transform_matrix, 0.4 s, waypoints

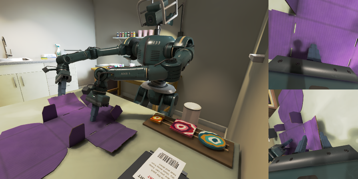R 617 -221 76, 35 49 -80, 4 -86 -50, 44. L 591 42 17, 32 1 -95, 5 -100 0, 0. Base. Camera 864 506 342, -73 -60 -32, -65 76 4
right matrix: 0.936 0.042 0.349 0.617 -0.143 -0.862 0.486 -0.221 0.321 -0.504 -0.801 0.076; gripper: 0.044
left matrix: 0.945 0.051 0.323 0.591 0.050 -0.999 0.013 0.042 0.323 0.003 -0.946 0.017; gripper: 0.000
base: 0.000 0.000 0.000

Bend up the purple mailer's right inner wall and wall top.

right matrix: 0.937 0.041 0.348 0.620 -0.142 -0.862 0.486 -0.221 0.320 -0.504 -0.802 0.074
left matrix: 0.949 0.050 0.310 0.590 0.048 -0.999 0.012 0.041 0.311 0.004 -0.951 0.006
